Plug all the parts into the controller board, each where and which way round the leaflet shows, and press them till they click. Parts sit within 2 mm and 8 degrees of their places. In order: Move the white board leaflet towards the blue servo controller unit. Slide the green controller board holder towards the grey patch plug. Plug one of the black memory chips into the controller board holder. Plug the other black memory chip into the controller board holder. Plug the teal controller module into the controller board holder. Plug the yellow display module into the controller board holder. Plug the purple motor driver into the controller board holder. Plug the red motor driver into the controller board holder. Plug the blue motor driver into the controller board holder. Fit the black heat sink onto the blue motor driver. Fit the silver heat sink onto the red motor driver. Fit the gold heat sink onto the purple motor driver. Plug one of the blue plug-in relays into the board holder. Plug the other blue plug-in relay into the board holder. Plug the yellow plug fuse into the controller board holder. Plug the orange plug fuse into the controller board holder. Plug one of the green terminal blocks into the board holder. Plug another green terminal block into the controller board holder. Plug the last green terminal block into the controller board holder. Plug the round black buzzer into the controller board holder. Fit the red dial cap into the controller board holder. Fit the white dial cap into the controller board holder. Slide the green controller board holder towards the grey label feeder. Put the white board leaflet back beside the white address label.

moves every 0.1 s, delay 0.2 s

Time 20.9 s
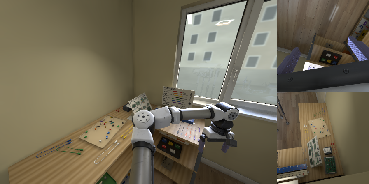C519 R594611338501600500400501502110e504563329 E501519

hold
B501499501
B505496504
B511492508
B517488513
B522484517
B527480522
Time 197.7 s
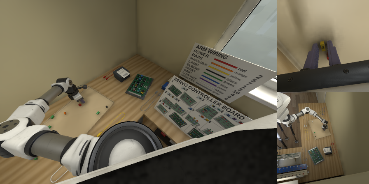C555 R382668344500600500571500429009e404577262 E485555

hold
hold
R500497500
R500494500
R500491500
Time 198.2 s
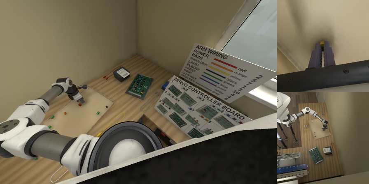C555 R382668344500600500571500429007e404577262 E485555

R500490499
R500490499
R500492500
hold
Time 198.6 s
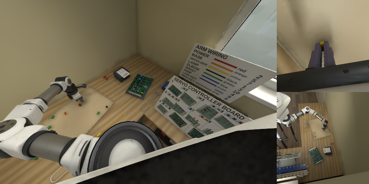C555 R382665344500600500571501429007e404576261 E485555

hold
hold
R506495502
R513489504500499500500
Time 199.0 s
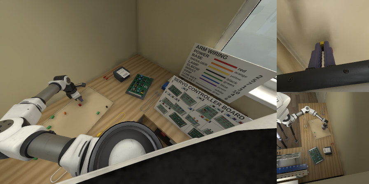C555 R382663344500600500571500429007e404574261 E485555

R525484507500498500500
R536483511500497500500
R550487516500496500500
R559492520500495500500
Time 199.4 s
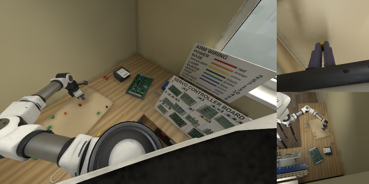C555 R391658347500600501572501431007e404570261 E485555

R564497523500495499500
R565499526500494499500
R565500528500494499500
R564500529500495500500e512504538
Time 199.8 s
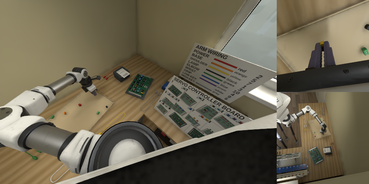C555 R416655356500600501577500437007e406567270 E485555

R562500531500495500500
R562500532500495500500
R561499535500494500500
R560500536500494500500
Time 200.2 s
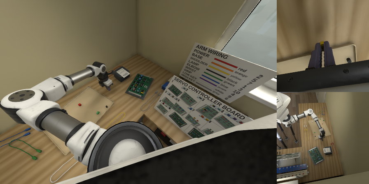C555 R439655366500600500581500442007e410567282 E485555

R558500538500495499500
R558500539501495500500
R557500541501495500500
R556500542501494500500
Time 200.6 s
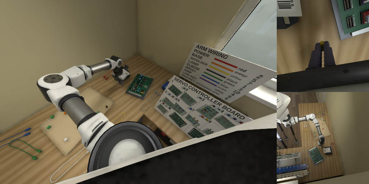C555 R463655381501600500586499448007e421569302 E485555

R550500540500495500500
R544500536500496500500
R533501528501497500500
R523502521501497500500
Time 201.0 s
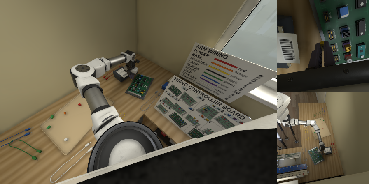C555 R485655397500600499589499455007e439573320 E485555

R512505512
R505508505
R500509501
R499507500
